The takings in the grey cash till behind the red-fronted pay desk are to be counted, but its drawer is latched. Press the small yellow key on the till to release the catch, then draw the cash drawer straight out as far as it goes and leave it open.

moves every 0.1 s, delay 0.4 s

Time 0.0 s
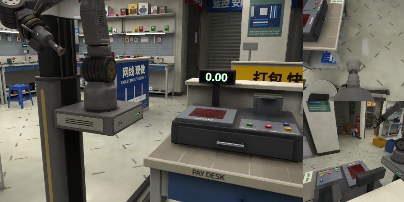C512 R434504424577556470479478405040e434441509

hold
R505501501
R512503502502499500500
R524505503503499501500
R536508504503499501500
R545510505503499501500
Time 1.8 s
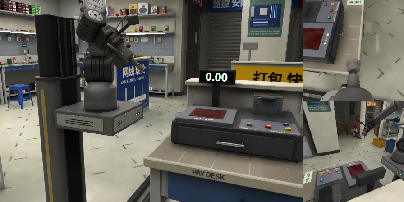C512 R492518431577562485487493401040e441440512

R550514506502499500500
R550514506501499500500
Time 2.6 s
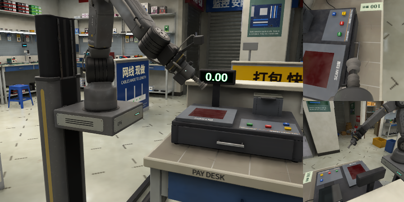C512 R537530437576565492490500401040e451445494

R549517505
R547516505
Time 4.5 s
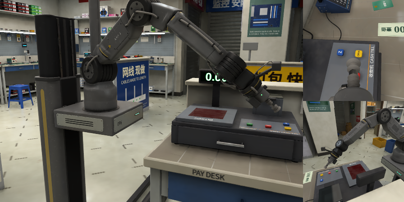C512 R594548440576565492490500401040e490471480

R500512500
R500510500
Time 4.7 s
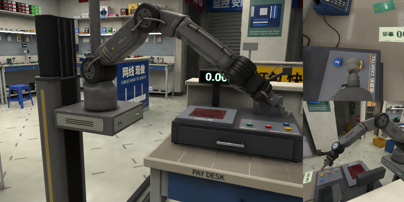C512 R600552438576565492490500401040e496478480

R500508500
R500506500
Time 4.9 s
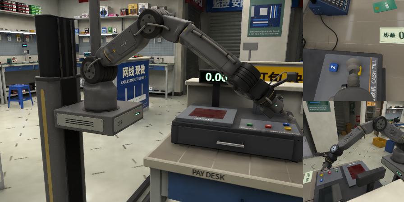C512 R602556437576564491489500401040e498481478

hold
R500497500
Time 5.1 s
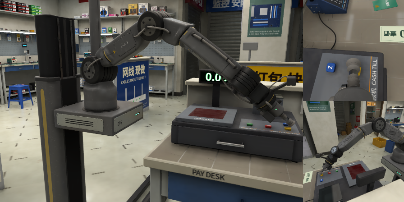C512 R602558437576564491489500401040e498483477

R499491499501501500500
R495482498501504500500
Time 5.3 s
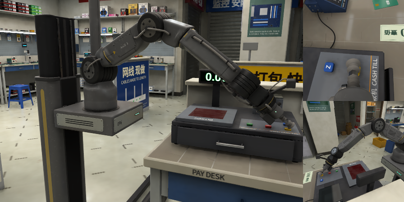C512 R602560437576564491489499401040e498484476

R489476495500508500500
R474480489500512501500
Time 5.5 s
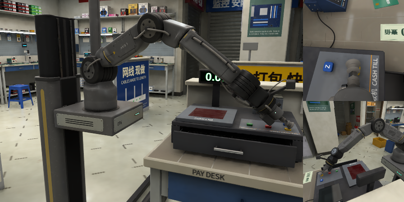C512 R602560437576564491489499401040e498484476

R459490481500514501500
R451497477500514501500
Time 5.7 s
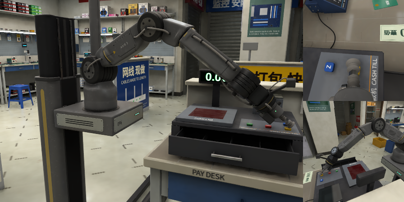C512 R602559437576564491488500401040e498483477

R450502478500515501500
R453504480500515501500
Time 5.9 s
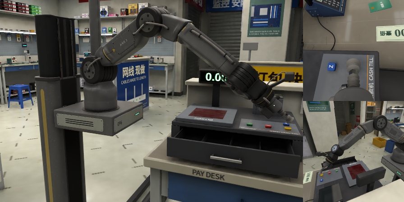C512 R600553436576564487483500402040e496478479

R457502480500513501500
R468501486501512500500
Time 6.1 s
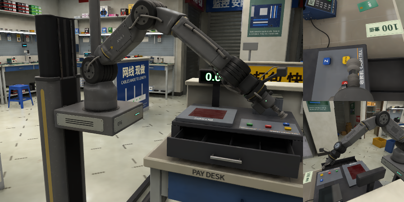C512 R591551432573565479472500404040e490472479

R480501492501510500500
R491501496500506501500
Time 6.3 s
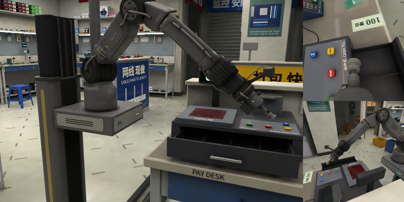C512 R580551427570565470461500408040e481469473

R498501499
R500501500500500500500
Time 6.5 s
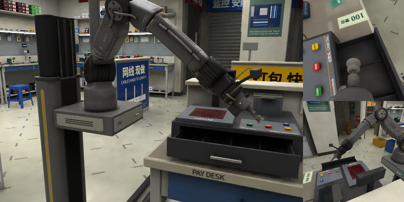C512 R570552422566566463452500412040e471468466

hold
hold
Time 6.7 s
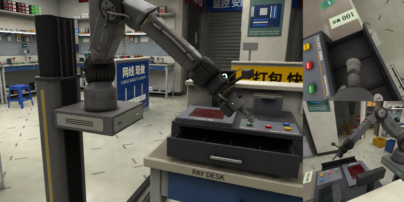C512 R565552420563566459445500417040e468468465

R500507500
R499516498
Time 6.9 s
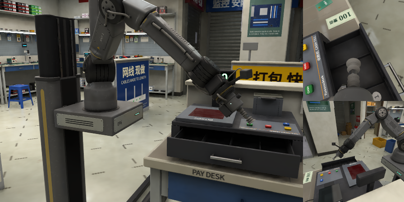C512 R565552420562566457443500418040e468467465

R497525496
R496531495
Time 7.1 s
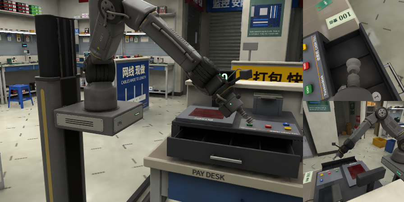C512 R565552420562566458444500417040e468468465

R494531491
R492526486
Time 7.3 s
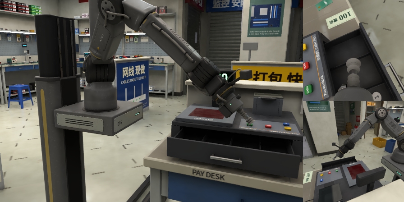C512 R565553420562566458444500417040e468469464

R492515484
R493506483
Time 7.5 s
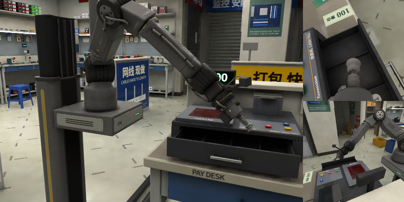C512 R564559419562566458444500417040e467473460

R492501482
R491500481
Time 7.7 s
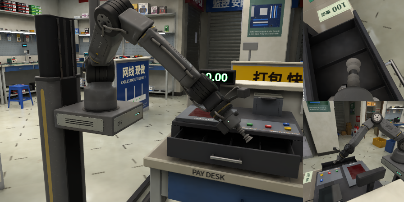C512 R563566417562566458444500417040e466479455

R490500477
R490501476
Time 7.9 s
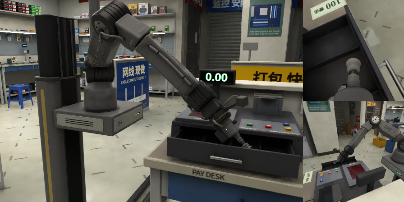C512 R561569414562566458444500417040e465482452

R490500477
R491500479
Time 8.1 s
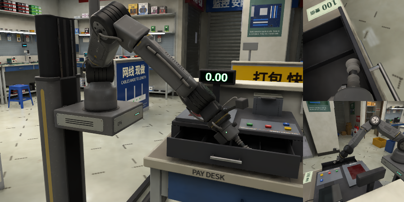C512 R560570410562566458444500417040e464483452

R494500484
R496500489
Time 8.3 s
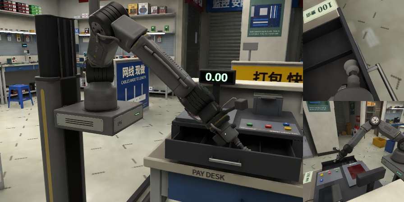C512 R558570406562566458444500417040e463483451

R497500492
R497500493
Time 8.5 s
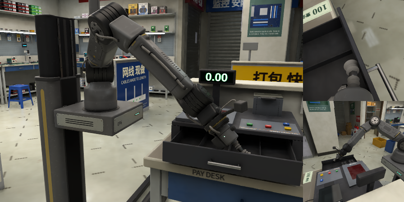C512 R556570401562566458444500417040e462483451

hold
R498500496
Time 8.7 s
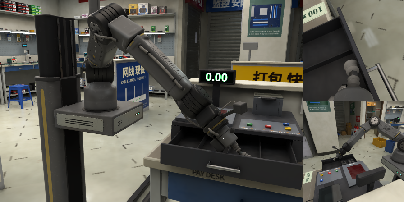C512 R555570398562566458444500417040e462484450

hold
hold
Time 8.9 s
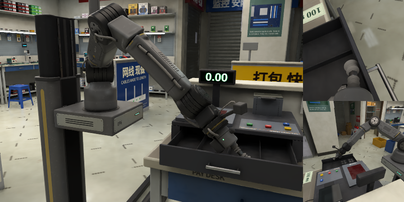C512 R554570396562566458444500417040e462484450

R499497503
R499491510
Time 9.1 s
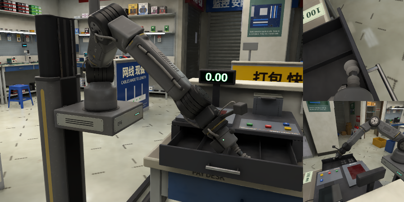C512 R554570396562566458444500417040e462484450

R497478518501500501500
R493466522
R488460522
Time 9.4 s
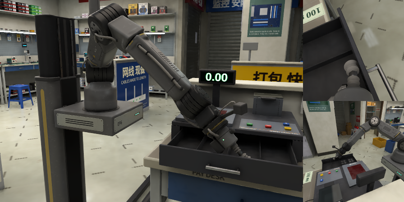C512 R554569396562566458444500417040e462484450

R486461518501500501500
R489470514
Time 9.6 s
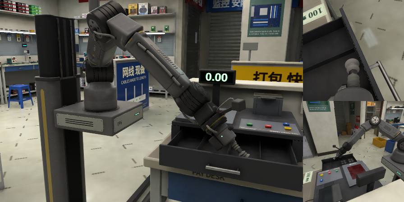C512 R553567399562566458443500418040e461482451

R494481510
R496491503
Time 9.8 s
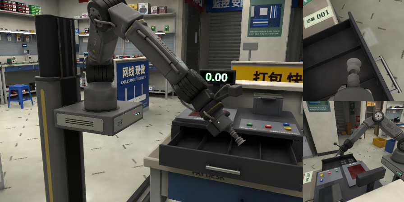C512 R551558404562567458444500417040e461474457

hold
hold
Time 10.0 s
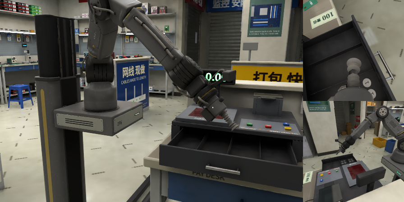C512 R549550408561567458444500417040e460465464

hold
hold
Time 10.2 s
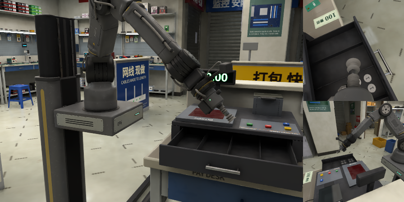C512 R547547409561567458444500417040e460461469

hold
hold
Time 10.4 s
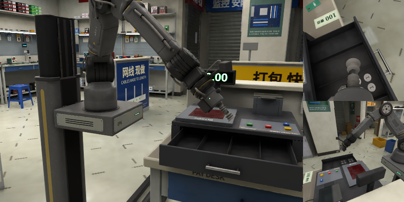C512 R547546409561567458444500417040e460460470

hold
hold
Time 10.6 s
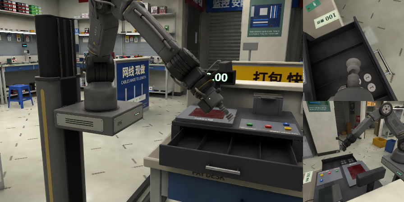C512 R547546409561568458444500417040e460460470

hold
hold
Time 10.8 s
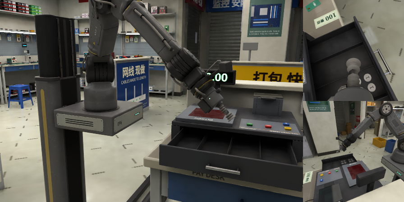C512 R547546409561568458444500417040e460460470

hold
hold
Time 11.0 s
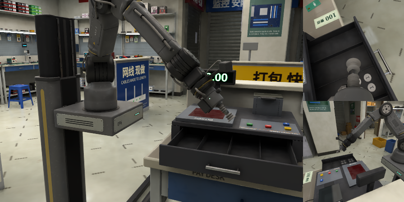C512 R547546409561568458444500417040e460460470

done
